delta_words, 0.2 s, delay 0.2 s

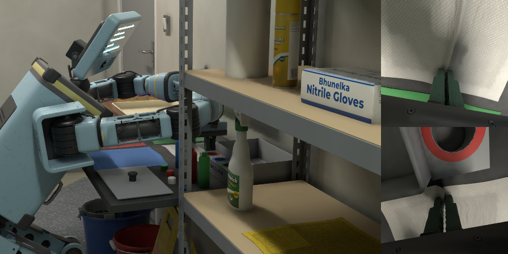R 72 561 2029, 0 100 1, -94 0 -35, 6. L 10 562 2213, 0 100 1, -94 1 -35, 3. Base. Camera 576, 0 22 98, 100 -1 0

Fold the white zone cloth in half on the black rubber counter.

R up 12 tipaway 0 open 1 L up 10 tipaway 0 close 3 B500500500
